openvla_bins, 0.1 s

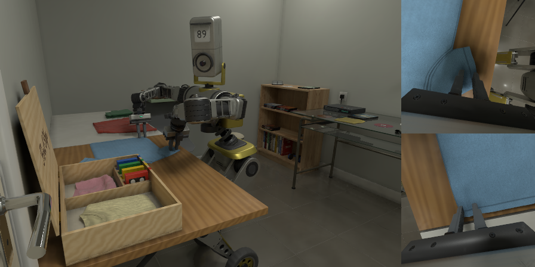R -325 13 1458, 11 99 5, -89 12 -45, 20. L -131 68 1263, -20 77 61, 89 -12 45, 20. Base. Camera 423, 1 -96 -27

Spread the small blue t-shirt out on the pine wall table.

128 128 128 128 128 128 38 128 128 128 128 128 128 38 128 128 128
